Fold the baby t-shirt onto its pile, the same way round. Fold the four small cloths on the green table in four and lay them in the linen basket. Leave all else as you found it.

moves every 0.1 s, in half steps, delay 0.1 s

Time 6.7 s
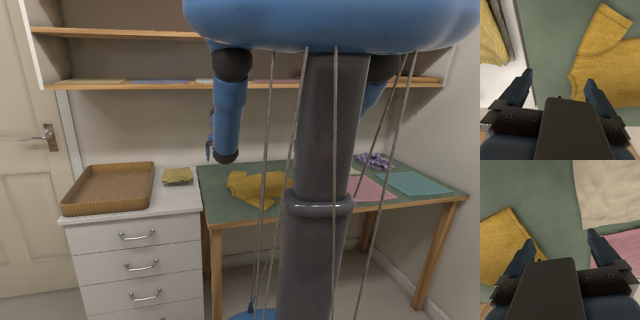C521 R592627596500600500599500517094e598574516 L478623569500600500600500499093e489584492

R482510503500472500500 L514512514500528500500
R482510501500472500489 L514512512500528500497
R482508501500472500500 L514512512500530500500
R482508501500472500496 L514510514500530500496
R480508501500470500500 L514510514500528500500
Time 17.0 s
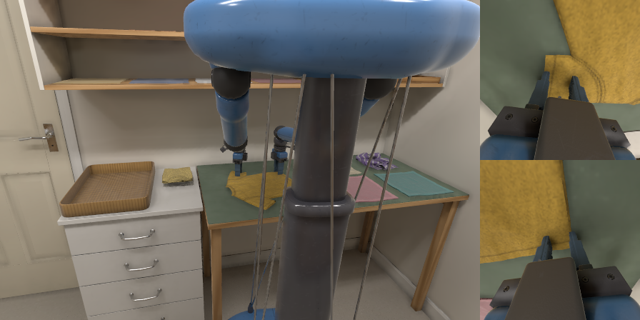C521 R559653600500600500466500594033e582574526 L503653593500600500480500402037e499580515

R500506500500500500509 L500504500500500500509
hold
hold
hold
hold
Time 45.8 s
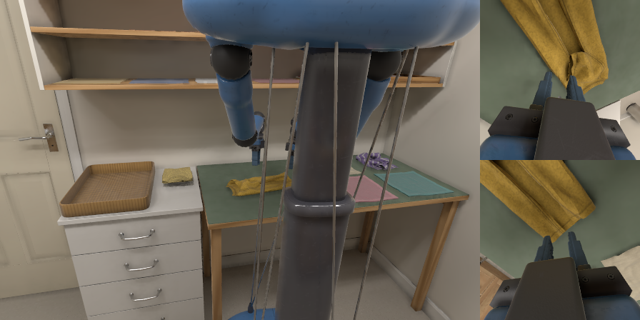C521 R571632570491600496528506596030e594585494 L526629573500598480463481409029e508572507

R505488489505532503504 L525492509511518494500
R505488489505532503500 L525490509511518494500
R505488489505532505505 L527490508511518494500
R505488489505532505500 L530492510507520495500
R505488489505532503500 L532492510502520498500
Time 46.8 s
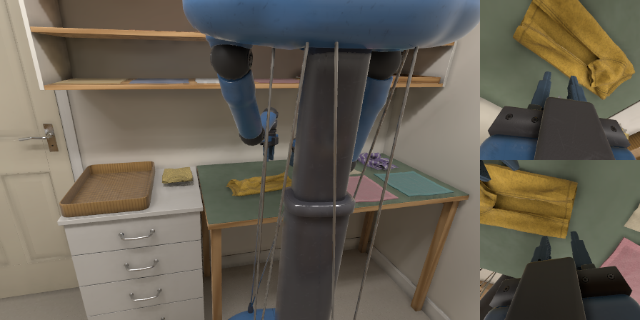C521 R573625564486598513579503561039e598590481 L543625578500600491431494428036e516568509

R505488489505530503500 L542492512500522500500
R505490489505528503500 L544494512502522500500
R503490492503524504500 L544494512502522500503
R501494494502518502500 L544494514502520500500
R501496496502512502500 L546494514502520500500
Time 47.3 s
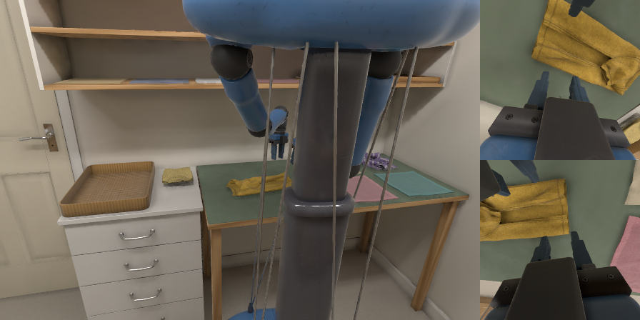C521 R574622561487597520592505539039e599591475 L555624581498600492417494445039e524560514

L542494512502520500500
R500498500500502500500 L538494511500518500500
L527496508500512500500
L519498505502508500500
L510498503
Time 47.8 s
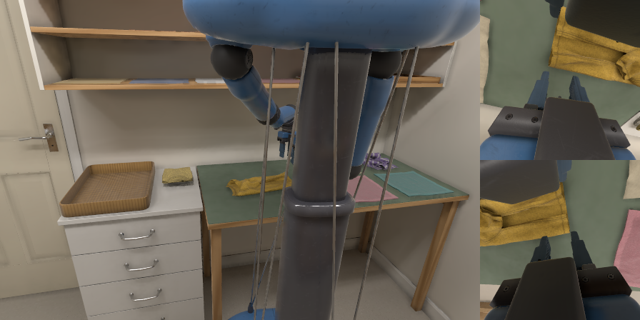C521 R575622561487597521594505535039e599591475 L565622584497600492410494458039e530552518

hold
hold
hold
R500504500 L500504500
R500516500e500514500 L500516500e500512502
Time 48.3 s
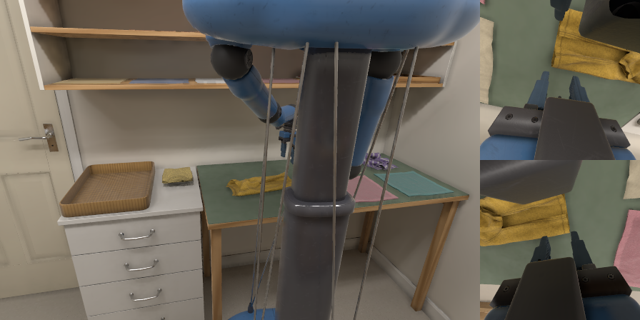C521 R574622561487597521594505535039e599591475 L566622584497600493409494459039e531550519

R502532498e500532500 L500530500e500530502
R502544498e500542498 L500544500e500538502
R500548500e500542498 L500548500e503536504
R500546500e500540500 L500546500e500536502
R500538500e500540500 L500538500e500538500
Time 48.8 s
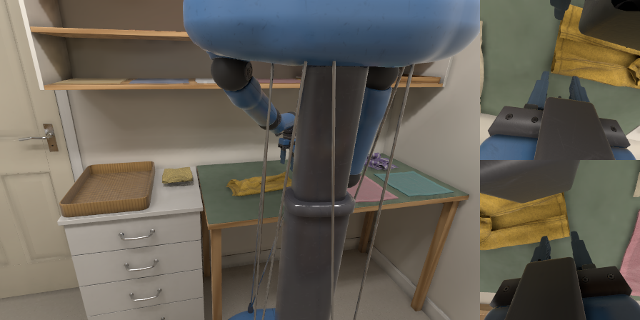C521 R575634561487597521594505535039e599601474 L566635584497600493409494459039e531559519

R500534500e500538502 L500534500e500540500
R500536500e500538502 L500536498e500540500
R500538500e500538500 L500538498e500538500
R500530500e498538502 L500530500e500540500
R500514498e499530504 L500516500e500534498
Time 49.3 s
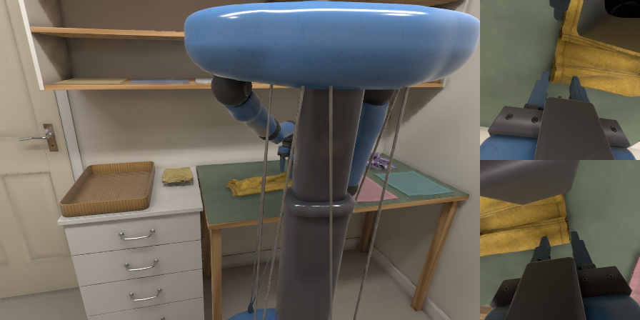C521 R575644561487597521594505535039e599612474 L566644584497600493409494459039e531571519

hold
hold
R500500500
R500502500
hold
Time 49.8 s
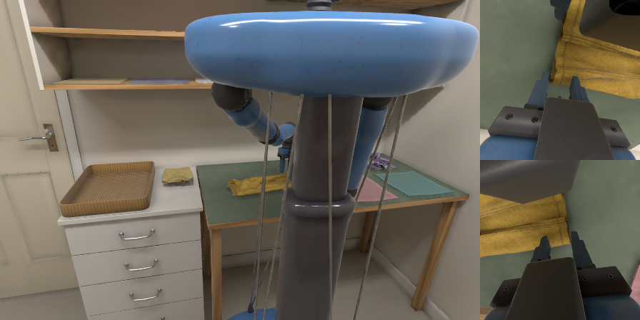C521 R575644561487597521594505535039e599613475 L566645584497600493409494459039e531573519

R500506500e500506500 L500506500e500504502
R500520500e500520500 L500520500e500516502
R500530498e500532500 L500530500e500530502
R500530500e500532500 L500528500e500532500
R500518500e500520502 L500516500e500520500
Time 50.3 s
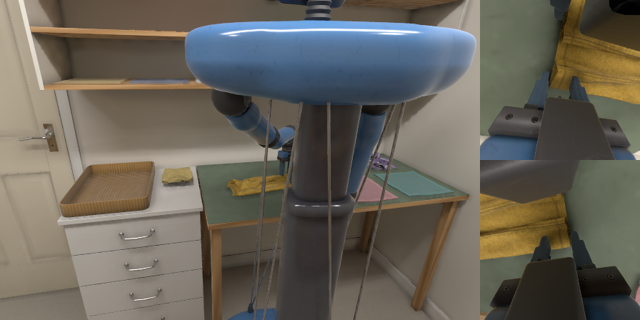C521 R575650561487597521594505535039e599619475 L566650584497600493409494459039e531578519

R500504500
hold
hold
hold
hold
R500504500 L500506500
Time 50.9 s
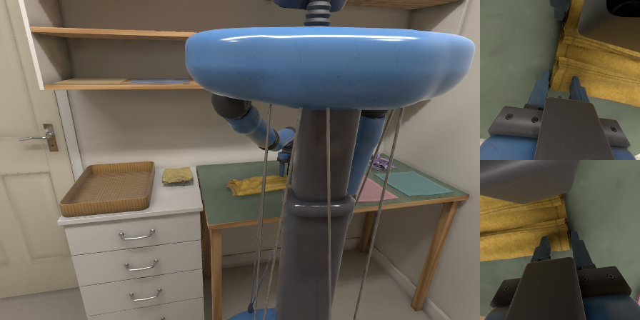C521 R575651561487597521594505535039e599619475 L566651584497600493409494459039e531579519

R500508502 L500510500
R500508502 L500510500
R500506500 L500506500
R500506500 L500506500
hold
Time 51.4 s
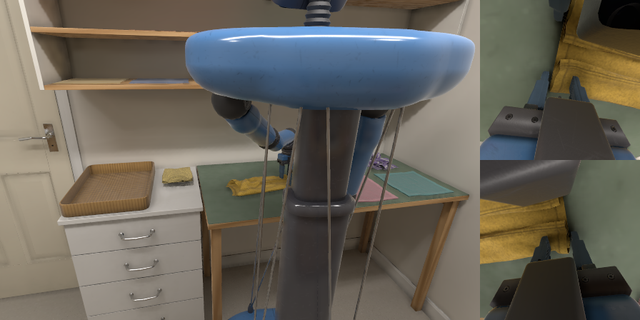C521 R575652561487597521594505535039e599619475 L566653584497600493409494459039e531578519

hold
hold
R500504500500500500497 L498504500500500500496
hold
R498504498500500500492 L498506500500500500492
L496506499
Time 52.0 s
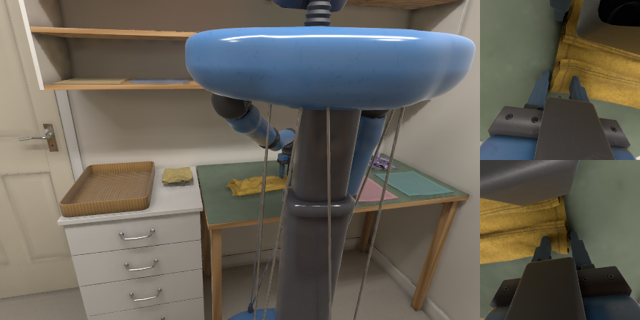C521 R574652561486597521594505535031e599619474 L566653584497600493409494459037e532577520

R498504498500500498496 L496506499500500500489
R496504499 L496506499
R496506499498500500495 L496506499500500498495
R494506499 L494506499
R496504499500500498496 L494506499500500500495
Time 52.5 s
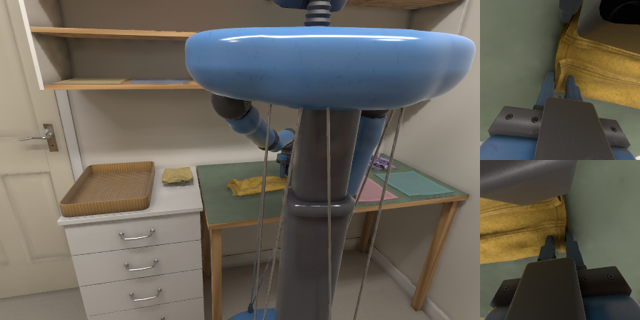C521 R573652561487597521594506535022e599619474 L565653584497600493409494459022e531579519

R494504499 L494506499
R496506499500500500495 L496506499500500500496
R496506499 L494506497
R496506499500500500496 L494506497498502500496
R494506499 L494506499
